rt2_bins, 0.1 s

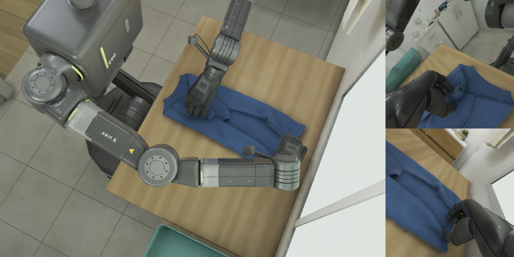R 630 -29 26, 0 0 -100, 1 100 0, 25, tips 15 27 125, 21 67 125, 4 66 126, -13 68 121, -28 70 109. L 331 15 29, 0 0 -100, 22 97 0, 27, tips 15 -26 124, 21 -68 125, 4 -68 125, -12 -68 122, -28 -70 109. Base. Camera 561 -403 1074, -18 30 -94, 89 45 -3

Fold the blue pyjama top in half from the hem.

0 128 130 129 128 128 128 188 128 128 128 128 128 128 128 128 128 128 128 128 128 128 128 128 132 128 128 128 128 182 128 128 128 128 128 128 128 128 128 128 128 128 128 128 128 128 128 128
